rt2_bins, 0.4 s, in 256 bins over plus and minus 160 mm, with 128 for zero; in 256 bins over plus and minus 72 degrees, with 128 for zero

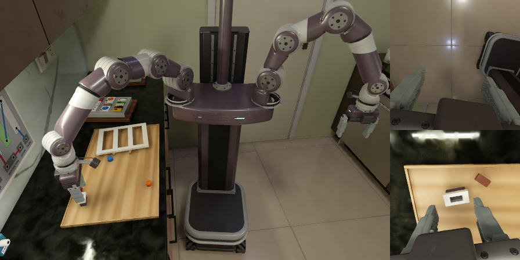R 471 -505 74, -1 0 -100, -94 -34 1, 59. L 181 526 137, 0 0 -100, 0 -100 0, 94. Base. Camera 1007 -50 770, -79 -6 -61, -6 100 -2

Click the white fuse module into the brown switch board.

0 127 127 128 128 128 128 95 128 128 128 128 128 128 0 128 128 128
